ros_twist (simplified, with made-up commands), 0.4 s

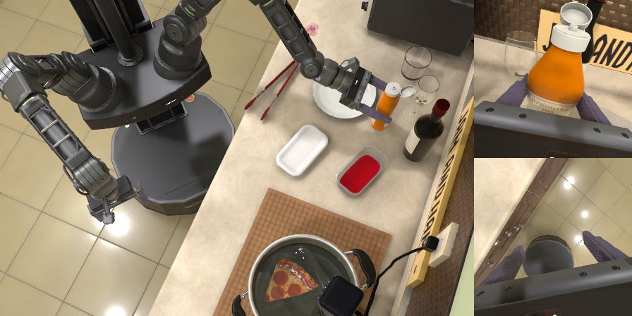R 544 -179 164, 2 1 -100, 3 -100 -1, 109. L 585 627 136, 70 63 -34, 67 -74 0, 79. Camera 1089 29 1491, -38 9 -92, 42 91 -8

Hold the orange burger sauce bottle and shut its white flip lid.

right_twist: {linear: {x: -0.055, y: 0.201, z: 0.072}, angular: {x: 0.13, y: -0.23, z: 0.34}}
right_gripper: {position: 0.083}
left_twist: {linear: {x: -0.074, y: -0.143, z: 0.038}, angular: {x: 0.00, y: 0.00, z: -0.52}}
left_gripper: {position: 0.071}
